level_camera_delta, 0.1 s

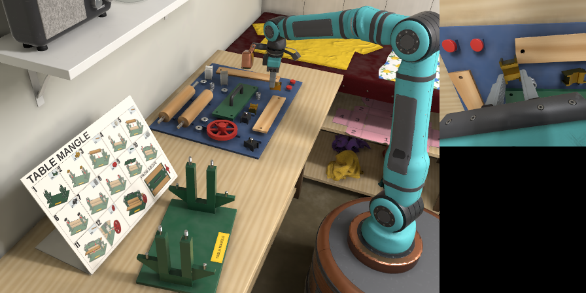R 222 863 1547, 0 100 0, -21 0 -98, 29. Base. Camera 934, 1 61 79, 100 -1 0

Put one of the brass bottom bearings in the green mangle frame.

R495477438500482500489 B500500500
